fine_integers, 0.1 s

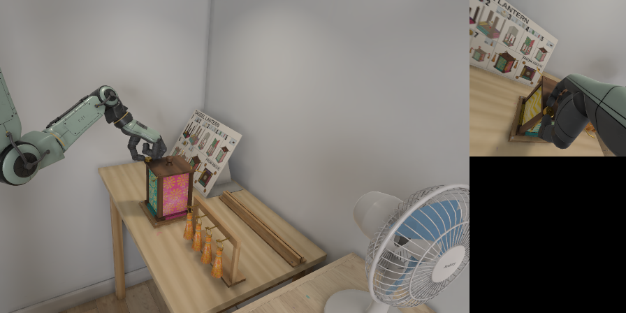R 457 310 190, 5 -1 -100, 99 -16 5, 11, tips 22 35 129, 26 76 131, 8 54 76, -13 52 68. Base. Camera 340 -715 660, 37 84 -39, 93 -36 10
45687,31042,18998,23573,20158,539,1060,2194,3530,12895,2570,7580,13059,834,5420,7556,-1341,5156,6784,0,0,0

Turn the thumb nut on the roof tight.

45708,31059,18996,23584,20157,537,1876,2195,2875,12893,2470,8184,13060,834,5370,7906,-1341,5006,7134,0,-1,0
